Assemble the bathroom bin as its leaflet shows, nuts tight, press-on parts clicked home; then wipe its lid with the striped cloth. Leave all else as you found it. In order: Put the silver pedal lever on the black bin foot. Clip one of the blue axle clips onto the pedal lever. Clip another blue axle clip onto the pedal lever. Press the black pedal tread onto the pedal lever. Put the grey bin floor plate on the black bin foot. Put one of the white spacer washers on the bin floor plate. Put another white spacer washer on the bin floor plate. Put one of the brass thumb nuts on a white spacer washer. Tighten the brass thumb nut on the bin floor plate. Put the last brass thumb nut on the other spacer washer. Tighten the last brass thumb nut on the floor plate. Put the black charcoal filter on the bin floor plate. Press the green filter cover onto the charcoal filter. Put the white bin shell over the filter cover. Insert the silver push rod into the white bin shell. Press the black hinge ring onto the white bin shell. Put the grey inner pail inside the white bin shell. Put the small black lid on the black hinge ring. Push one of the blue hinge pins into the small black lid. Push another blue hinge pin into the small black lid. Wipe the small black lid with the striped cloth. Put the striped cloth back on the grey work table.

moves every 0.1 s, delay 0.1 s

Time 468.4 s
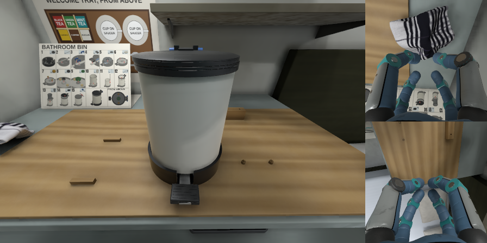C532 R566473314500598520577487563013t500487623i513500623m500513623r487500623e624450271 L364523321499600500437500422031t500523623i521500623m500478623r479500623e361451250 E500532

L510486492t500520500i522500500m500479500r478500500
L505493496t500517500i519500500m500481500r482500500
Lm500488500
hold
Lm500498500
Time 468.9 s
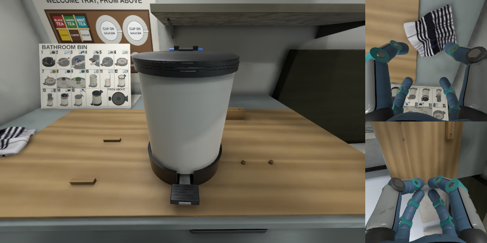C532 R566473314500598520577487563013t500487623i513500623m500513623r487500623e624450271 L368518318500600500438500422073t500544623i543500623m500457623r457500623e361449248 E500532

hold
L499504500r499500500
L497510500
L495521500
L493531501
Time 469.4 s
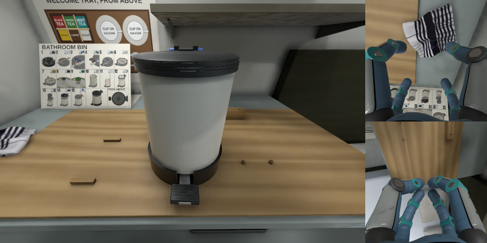C532 R567473314500598521577487563013t500487623i513500623m500513623r487500623e624450271 L366523319500600500438500422075t500544623i545500623m500456623r456500623e361451249 E500532

L492537501
L491538501
L491539501
L492539502501500499500
L494535501
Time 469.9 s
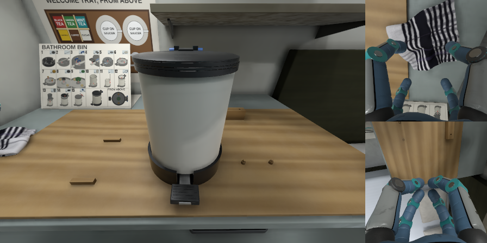C532 R567473314500598521577487563013t500487623i513500623m500513623r487500623e624450271 L362545320500600500438500422075t500544623i545500623m500456623r456500623e362459255 E500532

L495531501
L497527500
L499523500
L499519500
L500516500
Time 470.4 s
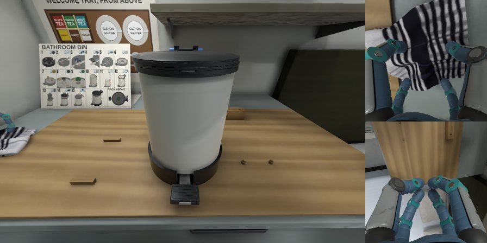C532 R567473314500598521577487563013t500487623i513500623m500513623r487500623e624450271 L360560320500600500437500422075t500544623i545500623m500456623r456500623e363467259 E500532

L500512499
L500509499
L500506499
L500503499
L500502499
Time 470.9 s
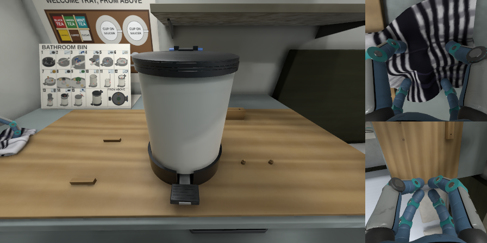C532 R567473314500598521577487563013t500487623i513500623m500513623r487500623e624450271 L360565320500600500438500422075t500544623i545500623m500456623r456500623e364470260 E500532

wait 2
L499501500
L497501502t500501500
L494501505m500499500r499500500
L491501508
L489501510
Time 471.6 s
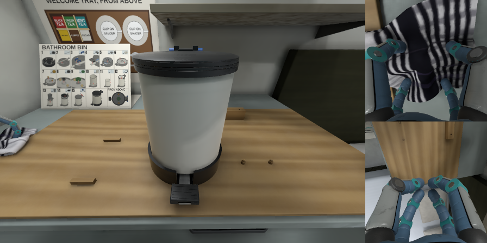C532 R567473314500598521577487563013t500487623i513500623m500513623r487500623e624450271 L358565322500600500438500422076t500545623i545500623m500455623r456500623e365472262 E500532

L489501511
L489501511
L488501511t500499500
L488501510
L490501509
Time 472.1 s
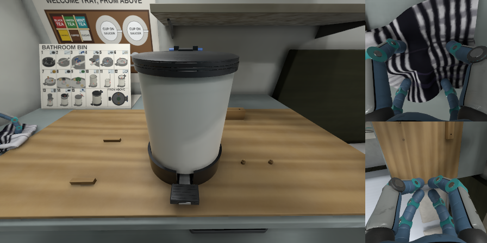C532 R567473314500598521577487563013t500487623i513500623m500513623r487500623e624450271 L352565328500600500438500422076t500545623i545500623m500455623r455500623e369477267 E500532

L493501506
L495501503r499500501
L498500501
L499498500
L499493500
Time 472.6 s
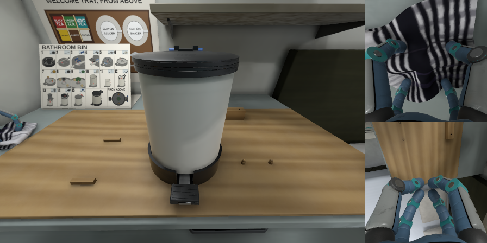C532 R567473314500598521577487563013t500487623i513500623m500513623r487500623e624450271 L350564331500600500437500422076t500545623i545500623m500455623r455500624e371479269 E500532

L499487499
L500478499
L500470499r501500499
L500464499
L500463499
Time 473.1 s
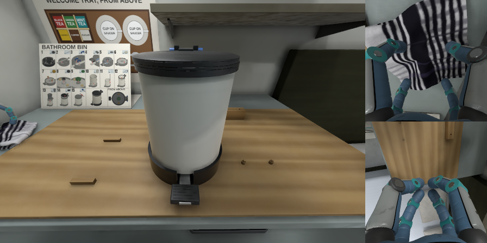C532 R566473314500598521577487563013t500487623i513500623m500513623r487500623e624450271 L349554331500600501437500422076t500544623i545500623m500455623r455500623e368471266 E500532

L500463499e497478496
L500465499
L500473499
L500483499
L500492499
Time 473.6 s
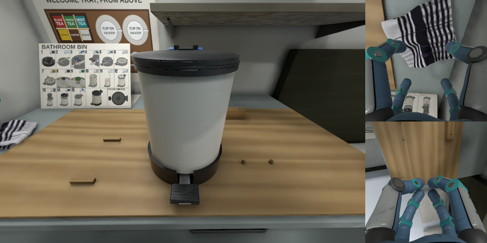C532 R566473314500598521577487563013t500487623i513500623m500513623r487500623e624450271 L349537331500600501438500422076t500544623i545500623m500455623r456500623e367462264 E500532

hold
hold
Rt500496501i505500500m500505500r495500500 L502494498
Rt500487501i513500500m500513500r487500500 L505488495
Rt500485500i516500500m500515500r484500500 L509479491
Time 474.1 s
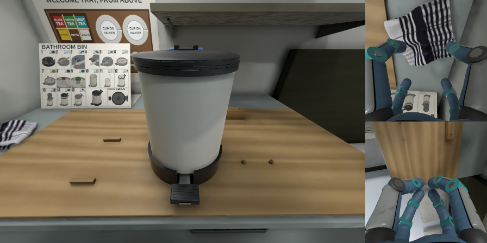C532 R566473314500598520577487563017t500485623i515500623m500515623r485500623e624450271 L350535330500600500438500422076t500544623i545500623m500455623r456500623e366460262 E500532

Ri512500500m500512500r488500500 L513472488
L516469486
Rt500498500 L519468484
L522469481
L525471479
